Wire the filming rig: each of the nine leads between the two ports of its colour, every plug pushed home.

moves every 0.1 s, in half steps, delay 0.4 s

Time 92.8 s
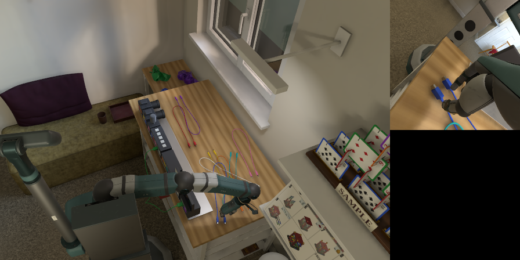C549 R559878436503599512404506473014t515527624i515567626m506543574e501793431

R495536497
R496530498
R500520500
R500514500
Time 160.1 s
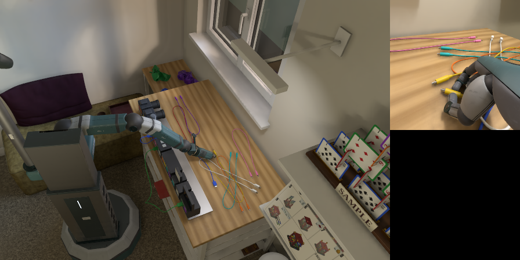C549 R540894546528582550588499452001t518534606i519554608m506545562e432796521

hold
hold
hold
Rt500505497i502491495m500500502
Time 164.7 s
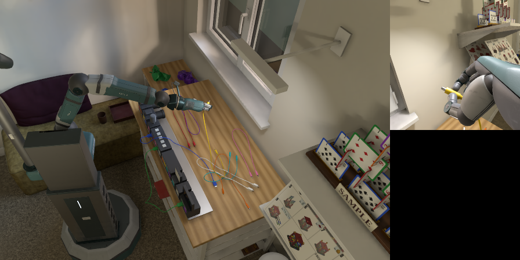C549 R528760519567555549571471436000t518534607i519553608m506545563e385724509

R502490499500500497500
R504478499
R510462499501500492500
R516450500499500487500
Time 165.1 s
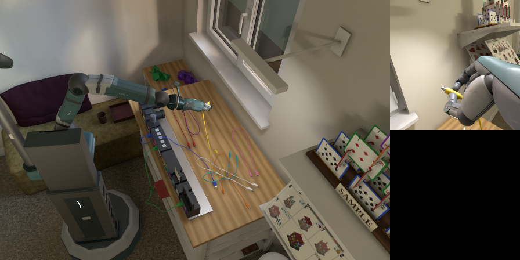C549 R528760519567555549571471436000t518534607i519553608m506545563e385724509

R517438498501500486500
R517432498501500486500t500513493i504484488
R517432498500500484500
R518432500500500484500
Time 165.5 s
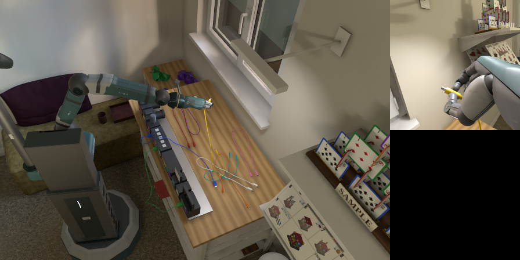C549 R530754519570552549570468436000t518534607i519553608m506545563e385724509

R520432498501500483500
R519432497501500483500
R517436498500500484500
R514442498499500487500
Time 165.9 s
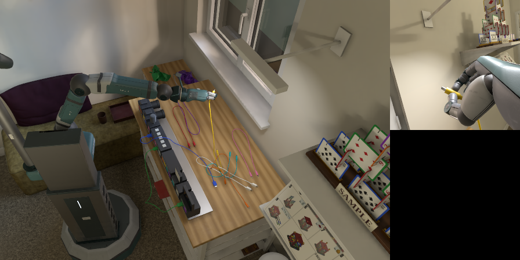C549 R534739519575544549566461436000t517534607i519553608m506545563e387725509

R510458499501500489500
R507472499501500492500
R504486499
hold
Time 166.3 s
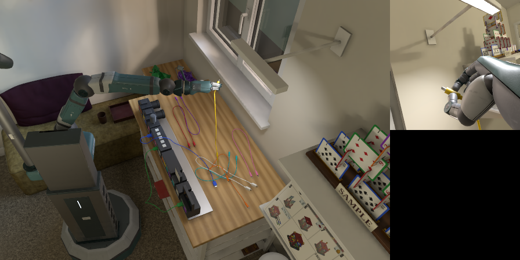C549 R538725519579536549561454436000t517534607i519553608m506545563e390726509

hold
hold
hold
hold
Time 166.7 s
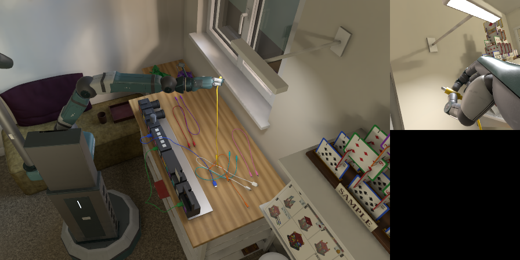C549 R539720519581532549559451435000t517534607i519553608m506545563e392728509

hold
hold
hold
hold
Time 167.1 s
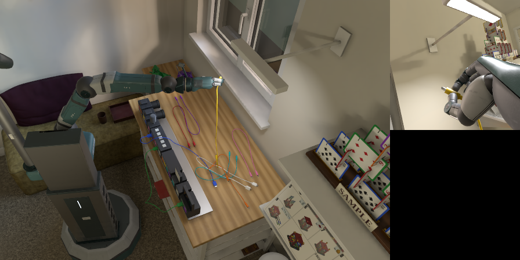C549 R539720519581532549559451435000t517534607i519553608m506545563e392728509

hold
hold
hold
hold
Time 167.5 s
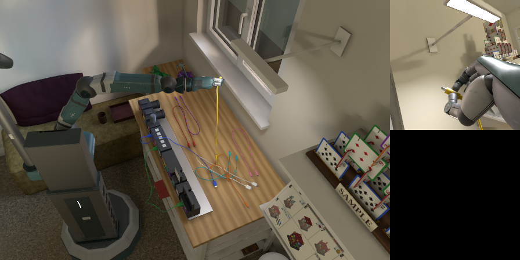C549 R539720519581532549559451435000t517534607i519553608m506545563e392728509

R500496500
R498490501e500490500
R498480501e500476500
R500466500e500466500
R499458498e500460500
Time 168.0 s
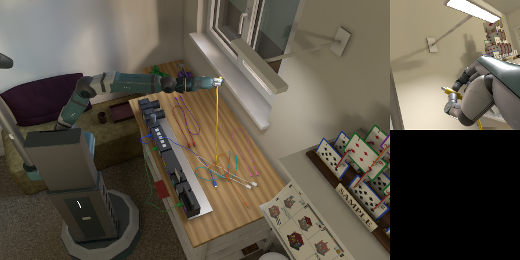C549 R539720519581532549559451435000t517534607i519553608m506545563e392728509

R499452498e500458500
R500448500e500458500
R500450500e503458500
R500456500e500458500
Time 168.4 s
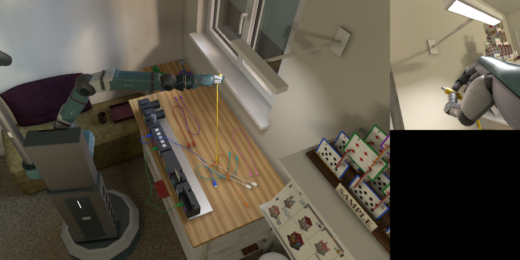C549 R539715519581532549559451435000t517534607i519553608m506545563e392723509

R500458500e500458500
R498458501e500458500
R500460500e500458500
R499458498e500458500
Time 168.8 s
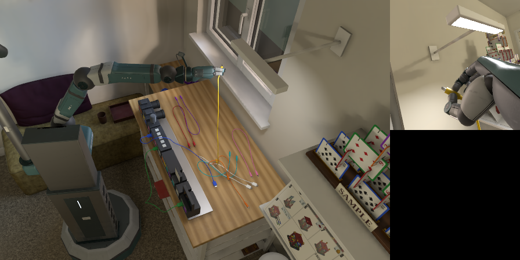C549 R539706519581532549559451435000t517534607i519553608m506545563e392714509

R499460498e500458500
R498460501e500458500
R500460500e500458500
R500456500e500458500
